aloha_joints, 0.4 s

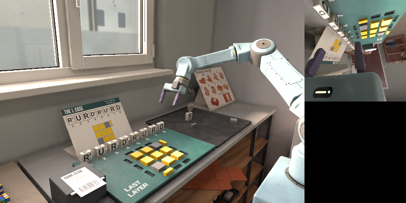R joints 43 55 70 89 -45 71 -86, 612 43 178, -1 49 -87, -100 0 1, 72. Torso joints 428. Camera 40 817 445, 65 -71 -26, -73 -68 1
[0.750, 0.967, 1.225, 1.548, -0.783, 1.243, -1.502, 1.00, 0.428]

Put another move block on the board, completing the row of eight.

[0.756, 0.963, 1.228, 1.558, -0.778, 1.243, -1.502, 1.00, 0.428]
